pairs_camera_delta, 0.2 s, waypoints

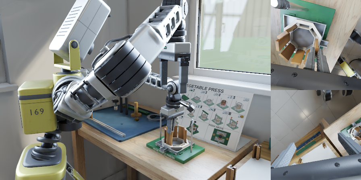R 108 -16 652, 1 97 22, -29 -21 93, 110. L 163 186 1040, -5 95 30, -75 16 -64, 7. Base. Camera 535, -2 -97 -22

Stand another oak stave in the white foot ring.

R: position x=+0 y=+0 z=+0 | L: position x=-4 y=+3 z=+5 rotation rx=-2.7 ry=+0.6 rz=-2.2 grip=-7 | base forward=+0 left=+0 turn_left=+0.0
